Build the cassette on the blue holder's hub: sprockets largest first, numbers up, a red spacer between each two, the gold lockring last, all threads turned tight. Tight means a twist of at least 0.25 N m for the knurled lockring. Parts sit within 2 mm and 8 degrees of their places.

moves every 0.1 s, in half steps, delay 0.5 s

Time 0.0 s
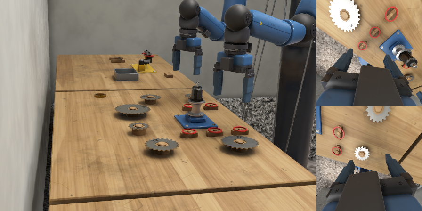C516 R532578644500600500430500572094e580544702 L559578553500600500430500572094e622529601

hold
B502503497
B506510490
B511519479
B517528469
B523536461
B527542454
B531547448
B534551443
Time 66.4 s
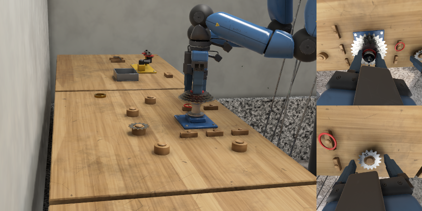C516 R540600640500600500457500590086e619537653 L536580577500600500504500600040e611536552

hold
hold
hold
hold
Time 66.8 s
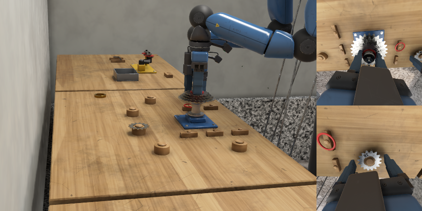C516 R540600640500600500457500590080e619537653 L536580577500600500504500600040e611536552

hold
R500486500 L500486500
R500468496 L496472498500498500500
R500448480500494500500 L482460486500496500500
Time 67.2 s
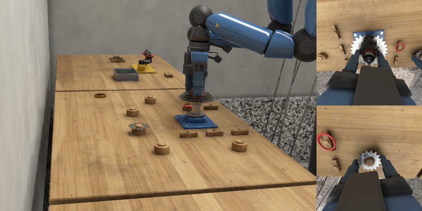C516 R540600640500600500457500590068e619537653 L536580577500600500504500600055e611536552

R497430457500488500500 L461456471500494500522
R495418427500482502500 L437464456500490500500
R492414402498476504500 L416480444500486500500
R490420384495472505500 L401510434500484500500
R491428374495468507500 L396538429498484500500
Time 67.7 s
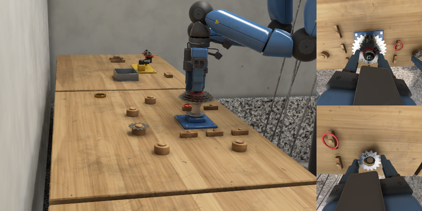C516 R540595639500600500456500590068e619537653 L535576576500600500503500600055e610536552

R491446374495468505500 L401560432498484500500
R493468378496468502500 L411574437500484502500
R494488384498470498500 L426574447500488502500
R493504392500472498500 L439566458500490502500
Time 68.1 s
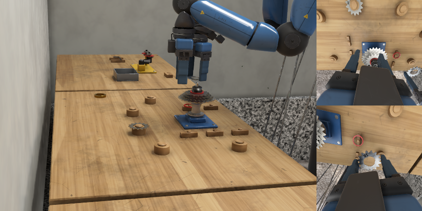C516 R539575618496600499440499580068e609538653 L517571563500600501493499600068e593531551

R494520413502478496500 L461550475
R496534437505484493500 L485532492500498502500
R498530466505492495500 L498514500
R501520490502498496500
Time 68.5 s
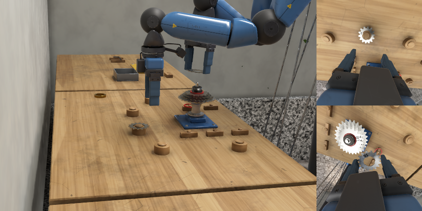C516 R537567594494600496425498566068e599538646 L498584551501600500482500598077e580524548

R502510500 L502500502
hold
hold
hold
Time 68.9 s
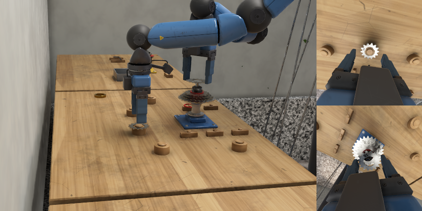C516 R536573576499600499416500554068e589535633 L491593546501600500479500598077e569516546

hold
hold
hold
R502504500
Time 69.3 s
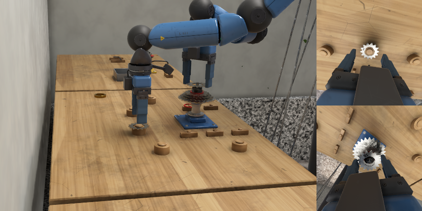C516 R536574576500600500416500554068e589535633 L491593546500600500479500598077e569516546

R500510500
R500514500
R500516500
R500518500
R500520500
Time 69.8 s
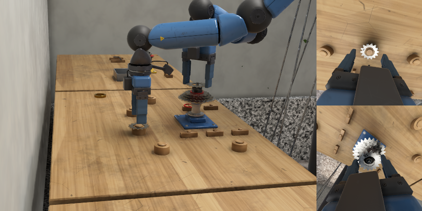C516 R536574576500600500416500554068e589535633 L491594546500600500479500598077e569516546

R500510500502498500500
R500504500502498500515
R500502500500500500500
hold
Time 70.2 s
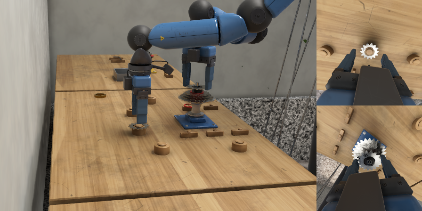C516 R536577576500600499416500554068e589535634 L492594546500600500479500598077e569516546

hold
hold
hold
hold
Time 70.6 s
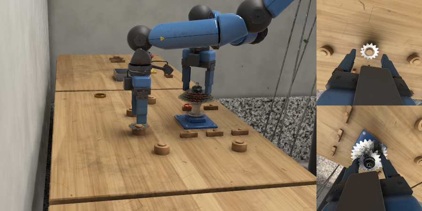C516 R536580576500600500415500553068e589535634 L491594546500600500479500598077e569516546

hold
R501486506500504500500
R500472518500508502476
R497460542498518502500
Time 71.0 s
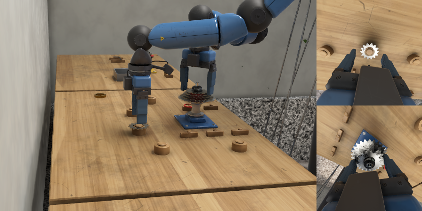C516 R536580576500600500415500553083e589535634 L491594546500600500479500598077e569516546

R496458568498530502500
R495484588500538500500
R494520598500544498500
R492556596500542498500
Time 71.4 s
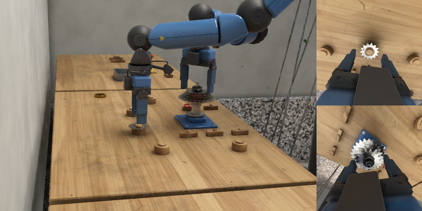C516 R536578577500600500416500555083e589535634 L491594546500600500479500598077e569516546

R494576584502536498500
R497578558504526500500
R498568532502516500500
R500546514
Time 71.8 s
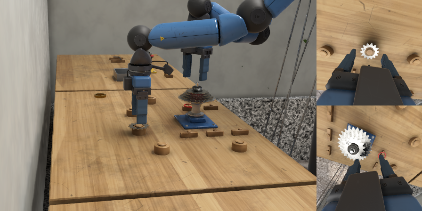C516 R535574596500600499436501577059e596538644 L491594546500600500479500598077e569516546

R502526504
R500510500
hold
hold
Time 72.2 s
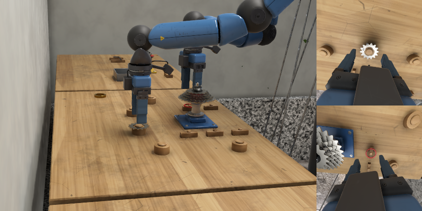C516 R534588609500600500452500588059e602538649 L491593546500600500479500598077e569516546

hold
hold
R500510500
R498522500
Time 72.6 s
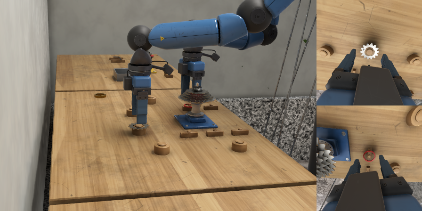C516 R534594610500600500453500588059e603538650 L491594546500600500479500598077e569516546

R500526500
R500528500
R500522500
R500512500
hold
R502502500
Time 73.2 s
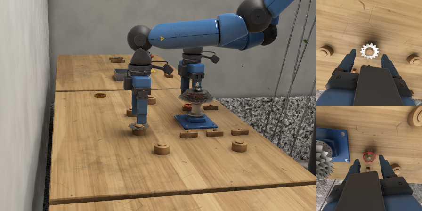C516 R534596610500600500453500588059e603538650 L491594546500600500479500598077e569516546

R500500500500500502470
R500500500
hold
hold
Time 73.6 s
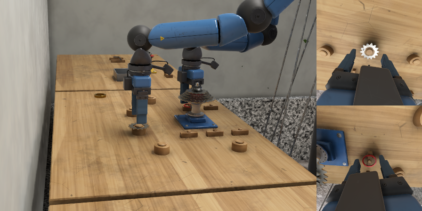C516 R533601610500600500453500588059e603538649 L491594546500600500479500598077e569516546

hold
hold
hold
hold
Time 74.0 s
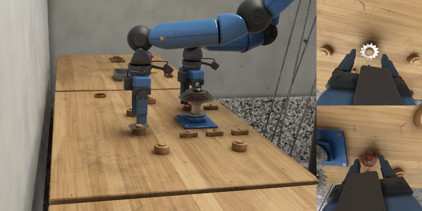C516 R533601610500600500453500588059e603538650 L491594546500600500479500598077e569516546

R500486500
R500468498
R501446490
R503428478
R504416454
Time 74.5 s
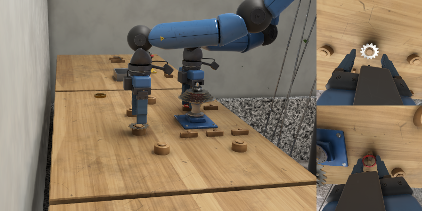C516 R534601610500600500453500588041e603538650 L491594546500600500479500598077e569516546

R505412428498500502500
R505416410
R508426404496500502500
R507448408496500502500
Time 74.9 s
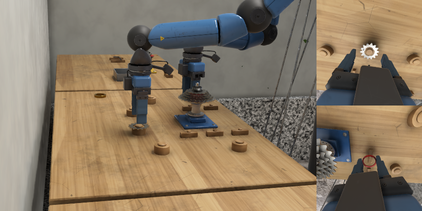C516 R534590608499600500453500588041e602538649 L491594546500600500479500598077e569516546

R506474420
R504506446500500498500
R501528472502500496500
R499530488502500496500
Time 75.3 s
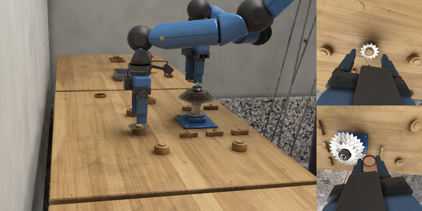C516 R535571589497600498453500588041e594537641 L491594546500600500479500598077e569516546

R500520498502500498500
hold
R502502502
hold
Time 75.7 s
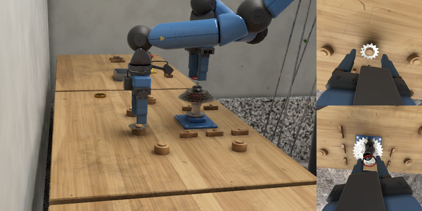C516 R536570577498600499453500588041e589535634 L491594546500600500479500598077e569516546

hold
R500500500500500498500
hold
hold
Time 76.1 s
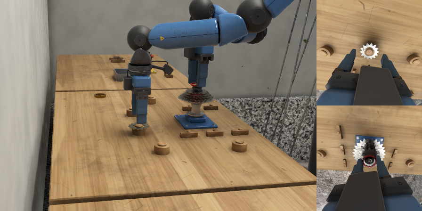C516 R536574576499600500453500588041e589535633 L491594546500600500479500598077e569516546

hold
R500504500 L502508500500498500500
R500512500 L502516502
R500518500 L500522502
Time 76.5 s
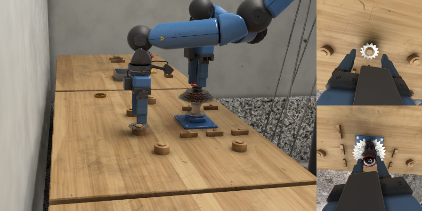C516 R536574576500600500453500588041e589535633 L491594546500600500479500598077e569516546

R500518500 L500524500
R500514500 L500518500
R500510500 L500510500
R500506500 L500504500
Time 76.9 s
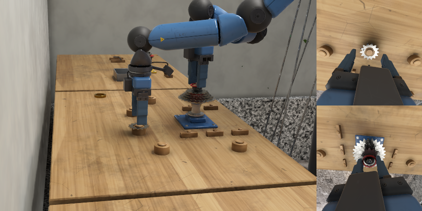C516 R536575576500600500453500588041e589535633 L492596546500600500478500598077e569516546

hold
hold
R500500500500500500515 L500500500500500500470
hold
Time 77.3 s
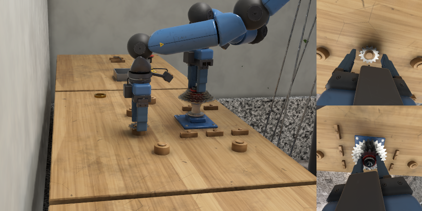C516 R536579576501600500453500588041e589535634 L492600546500600500478500598077e567514546

hold
hold
hold
hold
hold
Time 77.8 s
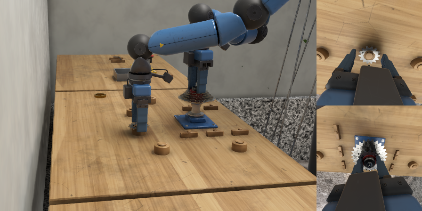C516 R536579576500600500453500588041e589535634 L492600546500600500478500598077e567514546

hold
R500488500 L500484500
R500476502500500502500 L504466502
R499466508498500504500 L520448515500504500500
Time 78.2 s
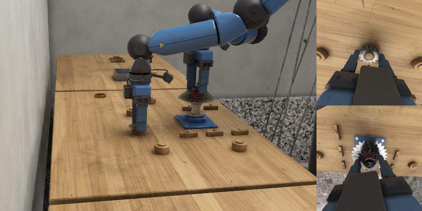C516 R536579576500600500453500588056e589535634 L492600546500600500478500598059e567514546

R500462516498500504500 L539432527500506500500
R496466534498500504500 L558422537500508500500
R490474553498500504500 L573420549500512500500
R485484571 L586424559500514500500
R481492590500500502500 L601428569500516500500
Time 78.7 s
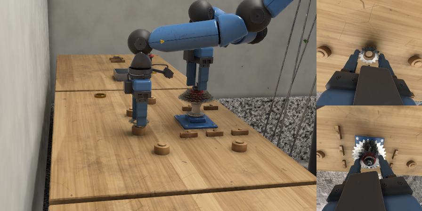C516 R535574577499600499453500588056e589535634 L493593547500600500479500598059e572518546

R478502600 L606442571500518500500
R478514602 L603468569500518500500
R479526594502500498500 L589498561500516498500
R482536578504500497500 L569524547500512496500
